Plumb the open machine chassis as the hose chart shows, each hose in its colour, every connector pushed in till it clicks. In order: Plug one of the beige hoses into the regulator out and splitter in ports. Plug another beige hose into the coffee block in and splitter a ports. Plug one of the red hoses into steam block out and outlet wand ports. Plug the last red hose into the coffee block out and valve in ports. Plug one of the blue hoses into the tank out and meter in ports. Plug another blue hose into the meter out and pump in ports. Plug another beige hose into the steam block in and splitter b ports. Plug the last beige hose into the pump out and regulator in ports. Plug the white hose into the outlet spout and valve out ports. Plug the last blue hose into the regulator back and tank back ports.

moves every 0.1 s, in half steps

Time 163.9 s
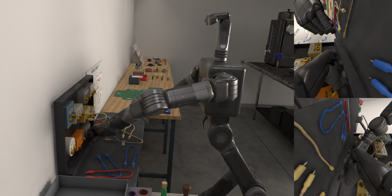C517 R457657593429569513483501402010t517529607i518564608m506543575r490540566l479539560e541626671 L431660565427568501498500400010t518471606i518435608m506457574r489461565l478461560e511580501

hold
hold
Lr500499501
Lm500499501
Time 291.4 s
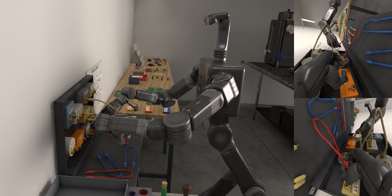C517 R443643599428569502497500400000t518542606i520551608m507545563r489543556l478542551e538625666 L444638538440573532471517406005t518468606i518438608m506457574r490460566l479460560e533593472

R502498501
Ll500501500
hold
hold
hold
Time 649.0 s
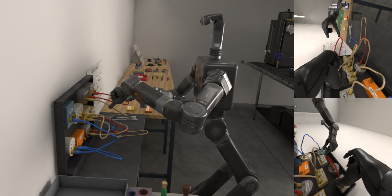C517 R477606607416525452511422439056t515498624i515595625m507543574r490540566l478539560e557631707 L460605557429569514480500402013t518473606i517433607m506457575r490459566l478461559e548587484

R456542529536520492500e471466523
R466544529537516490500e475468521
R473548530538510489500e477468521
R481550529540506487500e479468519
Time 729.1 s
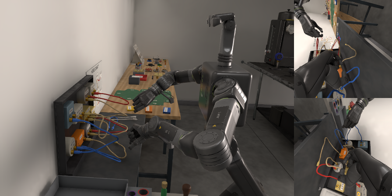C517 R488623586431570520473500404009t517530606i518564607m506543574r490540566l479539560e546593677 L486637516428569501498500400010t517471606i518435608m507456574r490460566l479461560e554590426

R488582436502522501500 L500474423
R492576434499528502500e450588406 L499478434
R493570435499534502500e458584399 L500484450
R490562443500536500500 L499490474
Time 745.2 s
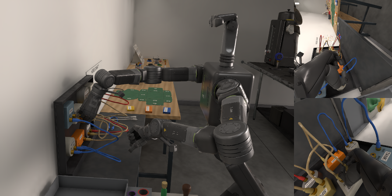C517 R434617542452572550491553415000t519538602i520552604m507545563r490543556l478542550e508572592 L487632503428569502498500400010t517471606i518435608m507456574r490460566l479461560e564579420

R483498510
R494496505i504483491
R495496504
Ri504482490
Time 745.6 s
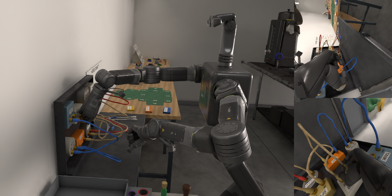C517 R434617542452572550491553416000t519538603i519552605m507545563r490543556l478542550e508572594 L485633504428569502498500400010t517471606i518435608m507456574r490460566l479461560e564579420

Ri504482489
R491496506
hold
Rt502518491i504484490m500500501r500500501l500500501
Rt500508497i501495496m500499505r500499502l501498502
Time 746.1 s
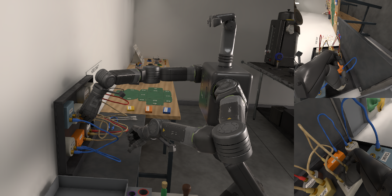C517 R435617541453572550491553416000t518538604i519553606m507545563r490543556l478542551e508572594 L486633503428569502498500400010t517471606i518435608m507456574r490460566l479461560e564579420

Rt499496502i499508501m500499510r500499505l501497505
Rt499490504i498513502m500500507r500498505l501498508
Rt499489505i498513502m500500503
Rt500494501i499509501m500500502r500500502
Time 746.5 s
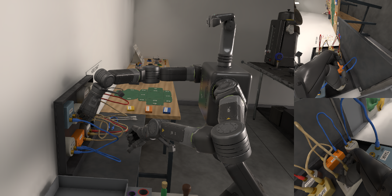C517 R433617542453572550490553416012t517528608i517566608m507544571r490540561l479539558e508571594 L485633503428569502498500400010t517471606i518435608m507456574r490460566l479461560e564579420

Ri500502500m499500503r500500503
Ri500499500r500500504l500500501
R504500501i500498500r500500504l500500501
R510498497r500500505
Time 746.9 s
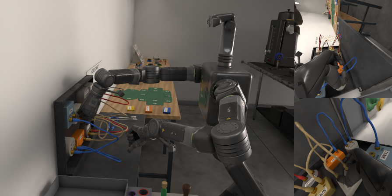C517 R434617542453572550490552415012t518528606i517566608m506544574r490540564l479539560e508571594 L485633504428569502498500400010t517471606i518435608m507456574r490460566l479461560e564579420

R513492492r500500505
R514480488502498501500r500501505
R519462484498494506500r500501500e499476512
R531446485493486512500r500500498e493460542
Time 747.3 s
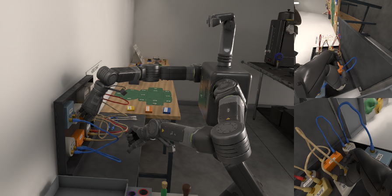C517 R436612538449571548491552415012t518528606i517566608m506544574r490540568l479539560e508569595 L485633503428569502498500400010t517471606i518435608m507456574r490460566l479461560e564579420

R548434493485482516500e490462574
R564432505480482517500r500500498 Le500500500
R576434519473486517500
R584440535469490515500
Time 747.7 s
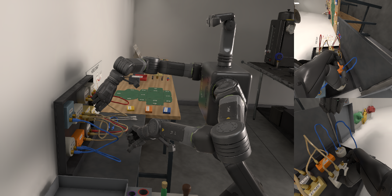C517 R449598539435570531496537407012t518528606i517566608m506544574r490540566l479539560e507563615 L485633504428569502498500400010t517471606i518435608m507456574r490460566l479461560e564579420

R589456551469494512500e517526622
R591466562470496510500
R586478571471498509500
R580488577474500505500
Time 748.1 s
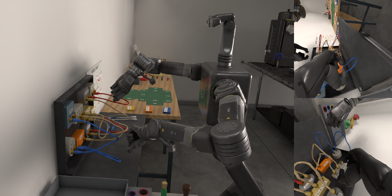C517 R467592551429569514497517401012t518528606i517566608m506544574r490540566l479539560e512568640 L485633504428569502498500400010t517471606i518435608m507456574r490460566l479461560e564579420

R575500583478500503500
R570510587482500501500
R562520591486500499500
R553528594488500499500
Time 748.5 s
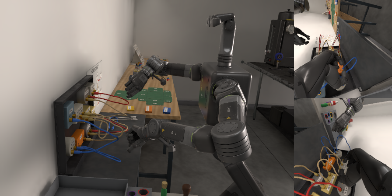C517 R480595568429570505497504400012t518528606i517566608m506544574r490540566l479539560e525575662 L485633504428569502498500400010t517471606i518435608m507456574r490460566l479461560e564579420

R545538593493500500500
R537546592494500501500
R526548579
R518542563498502499500
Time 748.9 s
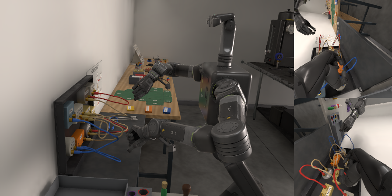C517 R487604586428570502497500400012t518528606i517566608m506544574r490540566l479539560e545580679 L486633504428569502498500400010t517471606i518435608m507456574r490460566l479461560e564579420

R510528540
R502512517
hold
hold
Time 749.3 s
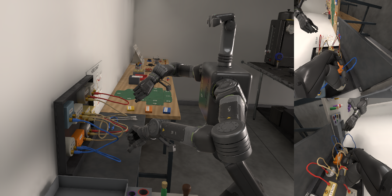C517 R488607589429570502497500400012t518528606i517566608m506544574r490540566l479539560e551580683 L486633504428569501498500400010t517471606i518435608m507456574r490460566l479461560e564579420

hold
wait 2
R499500502
R497500500
hold
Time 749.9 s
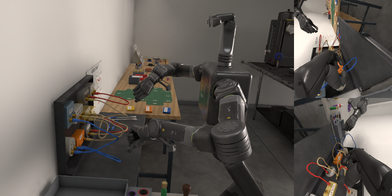C517 R488607589429570503497500400012t518528606i517566608m506544574r490540566l479539560e551580683 L486633504428569501498500400010t517471606i518435608m507456574r490460566l479461560e564579420

hold
hold
B500497500
B500488500
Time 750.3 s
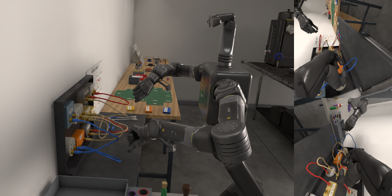C517 R488607589429570503497501400012t518528606i517566608m506544574r490540566l479539560e551580683 L485633504428569502498500400010t517471606i518435608m507456574r490460566l479461560e564579421

B500476500
B500464500
B499454500
B499447500
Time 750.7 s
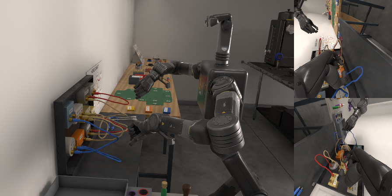C517 R488607607429570503496500400012t518528606i517566608m506544574r490540566l479539560e553580698 L486633522428569502498500400010t517471606i518435608m507456574r490460566l479461560e564579435

B499443500
B500442500
B500446500
B499452500
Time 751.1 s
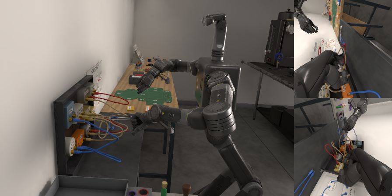C517 R489607632429570502497500400012t518528606i517566608m506544574r490540566l479539560e552580723 L487633547428569501498500400010t517471606i518435608m507456574r490460566l479461560e566579460

B499459500
B500469500
B500482500
B500493500
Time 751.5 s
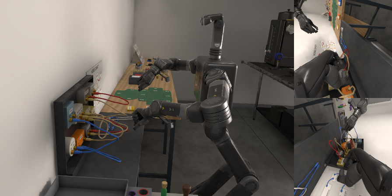C517 R490607645429570502497500400012t518528606i517566608m506544574r490540566l479539560e553580737 L488633559428569501498500400010t517471606i518435608m507456574r490460566l479461560e567579474

hold
hold
hold
hold
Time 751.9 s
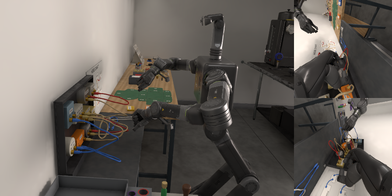C517 R490607643429570503497500400012t518528606i517566608m506544574r490540566l479539560e553580737 L488633557428569502498500400010t517471606i518435608m507456574r490460566l479461560e567579474

hold
hold
R500500500
hold
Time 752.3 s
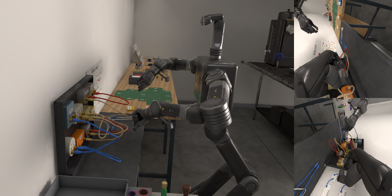C517 R490607643429570503497500400012t518528606i517566608m506544574r490540566l479539560e553580737 L488633558428569501498500400010t517471606i518435608m507456574r490460566l479461560e567579474

hold
R498502503
R488514516500502500500
R476530529500506497500 L500498500500502500500
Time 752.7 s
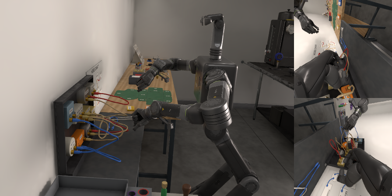C517 R488609645429570503496500400012t518528606i517566608m506544574r490540566l479539560e554580737 L488633558428569502498500400010t517471606i518435608m507456574r490460566l479461560e567579474

R465540537499516494500
R460546540500526490500 L499498502500502500500
R461544539497534488500 L499500502500502500500
R463540537497536488500 L500500500500504500500
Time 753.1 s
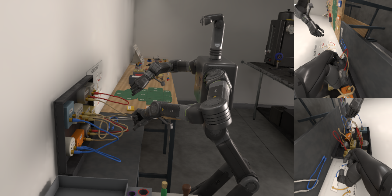C517 R480619654436575515476500403012t518528606i517566608m506544574r490540566l479539560e554584737 L488633558428569503496500400010t517471606i518435608m507456574r490460566l479461560e567579474

R468536533497536488500 L500498500
R470534530497536488500 L500496500500502500500
R471532529494536488500 L502498501500504500500
R471528526493536490500
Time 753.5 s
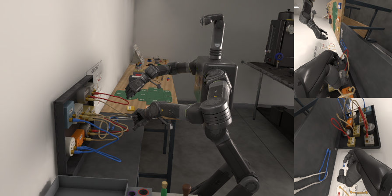C517 R475627660449581527453500412012t518528606i517566608m506544574r490540566l479539560e552588735 L488633558428569505493500400010t517471606i518435608m507456574r490460566l479461560e567578474

R471528526493536490500 L500500500500504500500
R471528526493536490500 L500498500500504500500
R472528524493534490500 L500498500500504500500
R473526523492534491500 L502498501500504500500
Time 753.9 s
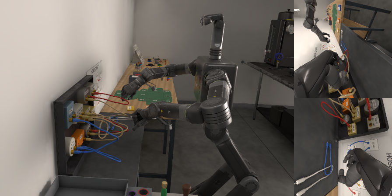C517 R469633665463586534432500427012t518528606i517566608m506544574r490540566l479539560e548592731 L488633558428569507491500400010t517471606i518435608m507456574r490460566l479461560e567578474

R472526524492536491500 L502498501500504500500
R472526524492536491500 L502498501500506500500
R472526521490536493500e480510483
R470526520489536494500 L500500500500504500500
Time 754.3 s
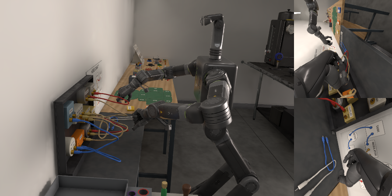C517 R464639670478591536415500447012t518528606i517566608m506544574r490540566l479539560e545595728 L488633558429569509488500401010t517471606i518435608m507456574r490460566l479461560e567578474

R469524519489534494500 L500500500500504500500
R470526520489534494500 L502498501500504500500
R467526518488536496500 L502498501500504500500
R464526518488536496500 L502498501500504500500
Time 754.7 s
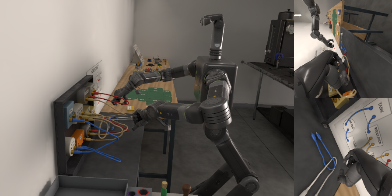C517 R457644674490594532405500470012t518528606i517566608m506544574r490540566l479539560e541598723 L488633558429569511485500401010t517471606i518435608m507456574r490460566l479461560e567578474

R461524516487536498500 L502498501500504500500
R458524513487534498500
R452524507488534499500 L499498502500502500500
R448524504487534500500 L500498500500504500500
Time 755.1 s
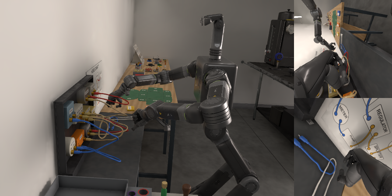C517 R448650676499597524400501494012t518528606i517566608m506544574r490540566l479539560e535602716 L488633559429569513483500402010t517471606i518435608m507456574r490460566l479461560e566578474

R443530503487536500500
R443540503489532502500 L502498501500502500500
R453546503493522502500 L502498501500502500500
R470544503
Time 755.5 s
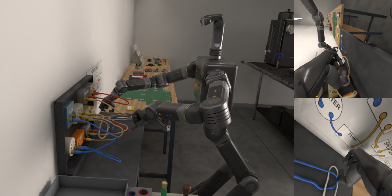C517 R437659676503598517401501514012t518528606i517566608m506544574r490540566l479539560e529605705 L487633558429570514481500402010t517471606i518435608m507456574r490460566l479461560e566578474

R488528503499502502500 L503498502500502500500
hold
R502498501
hold
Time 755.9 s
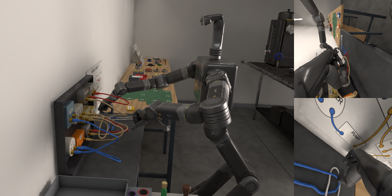C517 R436662676503599517401500514012t518528606i517566608m506544574r490540566l479539560e528607703 L488633559430570515480500402010t517471606i518435608m507456574r490460566l479461560e566578474

L502498501
R502504501504498501500
R502514504508492499500
R501522506514484498500
R501522506520478500500
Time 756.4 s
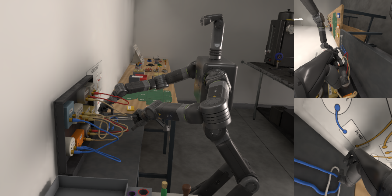C517 R436664677502597523400501509012t518528606i517566608m506544574r490540566l479539560e528607702 L488633558430570515480500402010t517471606i518435608m507456574r490460566l479461560e566578474

R502520501524474501500e498496499
R502518501524474501500
R500516500522476501500
R501516498518478503500
